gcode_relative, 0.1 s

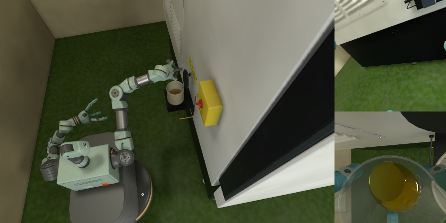R 529 -577 947, 63 -34 -70, -55 45 -71, 85, tips 0 -47 146, 38 25 147, -49 32 147. L 431 -43 786, 45 -87 -22, -89 -46 1, 142, tips 0 82 147, 71 -41 147, -71 -41 147. Camera -369 -455 1937, 52 -4 -86, -17 -98 -6

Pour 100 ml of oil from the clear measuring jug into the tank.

T1 G91 G1 X-1.9 Y0.1 Z-0.1 A-0.2 B-1.1 C0.1 S70.5
